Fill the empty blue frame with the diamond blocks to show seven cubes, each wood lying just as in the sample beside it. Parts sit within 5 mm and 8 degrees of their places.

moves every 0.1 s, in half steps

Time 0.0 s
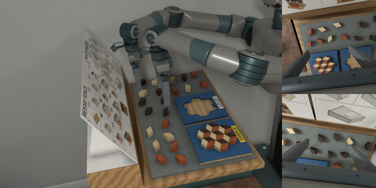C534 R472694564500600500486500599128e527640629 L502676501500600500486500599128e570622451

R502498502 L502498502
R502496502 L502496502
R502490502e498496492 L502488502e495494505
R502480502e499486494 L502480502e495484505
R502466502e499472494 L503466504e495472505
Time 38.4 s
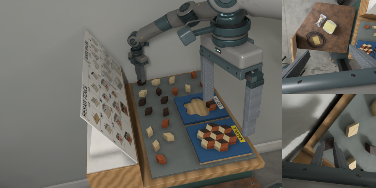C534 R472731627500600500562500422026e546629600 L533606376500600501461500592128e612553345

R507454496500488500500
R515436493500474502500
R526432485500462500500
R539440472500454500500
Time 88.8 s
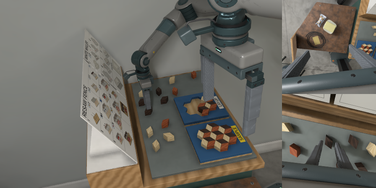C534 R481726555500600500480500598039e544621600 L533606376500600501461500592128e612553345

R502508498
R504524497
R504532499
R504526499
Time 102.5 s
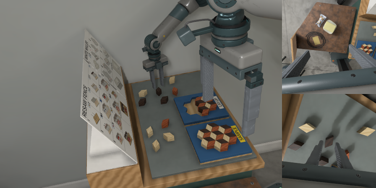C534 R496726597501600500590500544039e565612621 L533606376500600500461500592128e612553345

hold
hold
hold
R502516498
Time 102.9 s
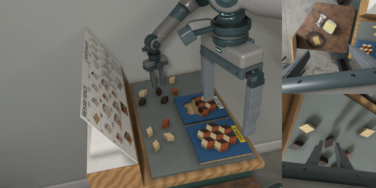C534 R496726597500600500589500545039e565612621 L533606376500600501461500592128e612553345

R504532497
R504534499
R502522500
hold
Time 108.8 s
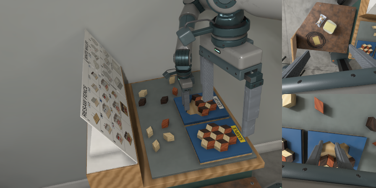C534 R526723539501600500490500599039e553619611 L533607376500600500461500592128e611553345

R419496367500504502500
R419498367
R419498367
R422498371500502500500
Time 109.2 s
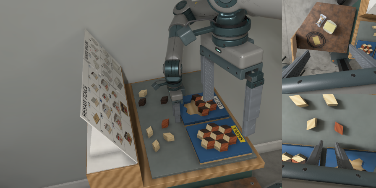C534 R513723518500600500491500600039e539625593 L533606376500600500461500592128e612553345

R436508390
R451514416498504502500
R472516450
R487508476498502502500
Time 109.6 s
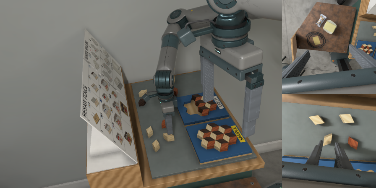C534 R503725503501600500493500600039e532629578 L533607376500600501461500592128e612553345

hold
hold
hold
hold
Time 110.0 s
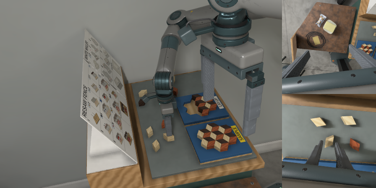C534 R503726502500600500493500600039e531629577 L533606376500600501461500592128e612553345

hold
R502516500
R500532500500498500500
R500534502
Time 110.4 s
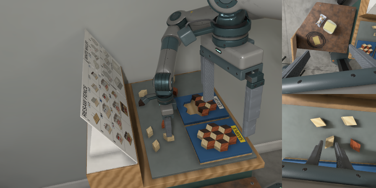C534 R503728502500600500493500600039e531630577 L533606376500600501461500592128e612553345

R500524500
hold
hold
hold
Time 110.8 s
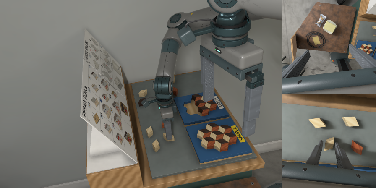C534 R502731502500600500492500600039e531632576 L533606376500600501461500592128e612553345

R504498501500500500475
hold
hold
R502498500
R502494500
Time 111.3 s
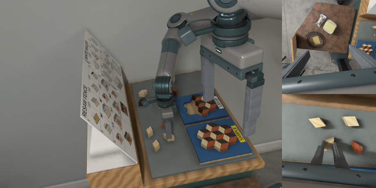C534 R503731502500600500492500600026e531632576 L533606376500600501461500592128e612553345

R502476502500506500500
R505456503500512502500
R514438511500526502500
R529434523500536500500
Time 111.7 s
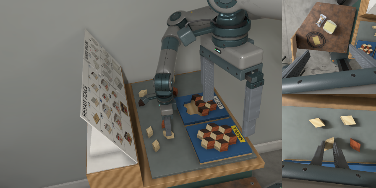C534 R503726502500600500498500600026e532630578 L533607376500600501461500592128e612553345

R551444541500546500500e518470551
R568458558500550498500
R583474567500550498500
R588486573500550498500
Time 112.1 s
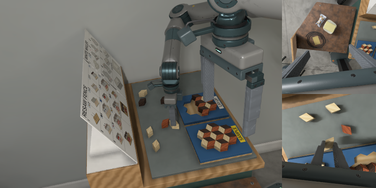C534 R512719510500600500524500597026e536625588 L533606376500600501461500592128e612553345

R590494574500550500500
R590498574500550500500
R590498574500552498500
R590498574500552498500
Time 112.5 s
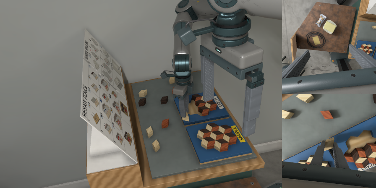C534 R526718522499600500549501587026e545624601 L533606376500600501461500592128e612553345

R590498574502552498500
R588500573502550500500
R575502561502546500500
R558506546500538500500
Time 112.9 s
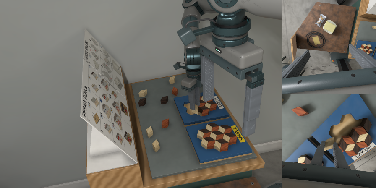C534 R539718533500600500572500570026e555621611 L533606376500600501461500592128e612553345

R536506528500526500500
hold
hold
hold
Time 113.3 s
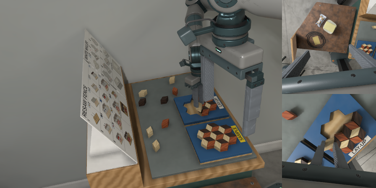C534 R543719537500600500579500561026e558621614 L533606376500600501461500592128e611553345

hold
R504498499
hold
R504500499
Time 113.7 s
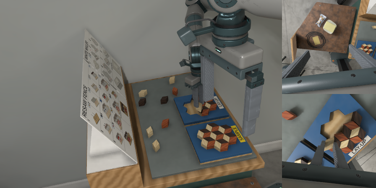C534 R543719537500600500579500561026e558621614 L533606376500600501461500592128e611553345

R506508501
R509522502
R511532502
R508538500
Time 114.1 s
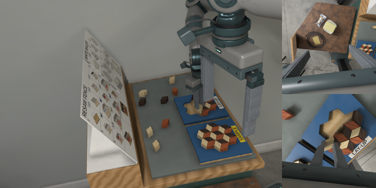C534 R544723537500600500579500561026e558622614 L533606376500600501461500592128e611553345

R506532499e489512488
R502524498
R502512498500500500513
R502504498
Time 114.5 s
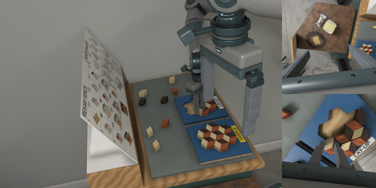C534 R544727537500600500579500561039e557623613 L533606376500600501461500592128e611553345

hold
hold
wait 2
R495486505500508500500
R485476515500516500500
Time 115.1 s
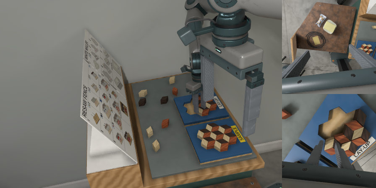C534 R544727537500600500579500561039e557623613 L533606376500600501461500592128e612553345

R458472537500530500500
R434478558500542500500
R409486579500550500500
R395492590500552500500
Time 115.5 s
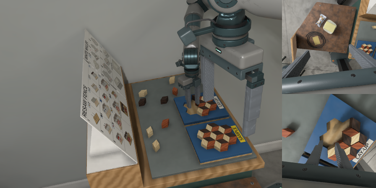C534 R535724545500600500590500544039e561619617 L533606376500600501461500592128e612553345

R387494598500554502500
R385496600500554502500
R383496600500554502500
R383496600500552502500
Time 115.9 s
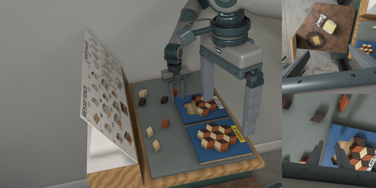C534 R517723561501600500599499516039e563615619 L533606376500600501461500592128e612553345

R383496600500552502500
R385496600500554502500
R385496600500554502500e469508476
R385496600500554502500
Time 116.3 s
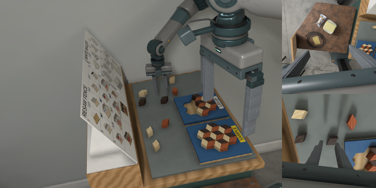C534 R498723577501600500599499486039e561616618 L533606376500600501461500592128e612553345

R383496600502554502500
R389498597502552502500
R406508582502548502500
R431516562502542502500
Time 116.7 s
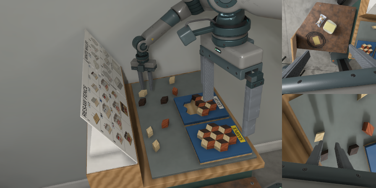C534 R480724592501600499591499459039e554619611 L533606376500600500461500592128e612553345

R460516536502528502500
R481508518
hold
hold
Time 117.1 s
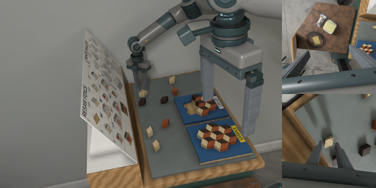C534 R474726597501600500585499448039e551622608 L533606376500600501461500592128e612553345

R504498499500500502500
hold
hold
hold
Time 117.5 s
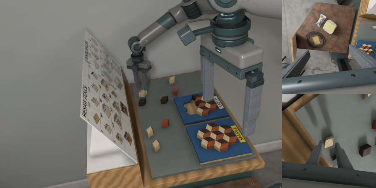C534 R474726597500600500585500448039e551622608 L533606376500600501461500592128e612553345

R504514499
R504528499500502500500
R504532499
R502522500
